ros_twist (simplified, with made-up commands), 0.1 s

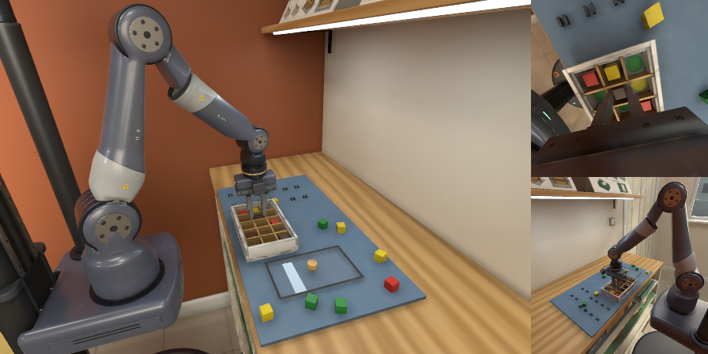R 407 121 58, 0 0 -100, 100 -1 0, 27. Base. Camera 250 -600 509, 23 88 -42, 96 -27 -5

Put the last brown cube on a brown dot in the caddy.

twist: {linear: {x: 0.000, y: 0.000, z: 0.000}, angular: {x: 0.00, y: 0.00, z: 0.00}}
gripper: {position: 0.031}
cmd_vel: {linear: {x: 0.000, y: 0.000}, angular: {z: 0.00}}
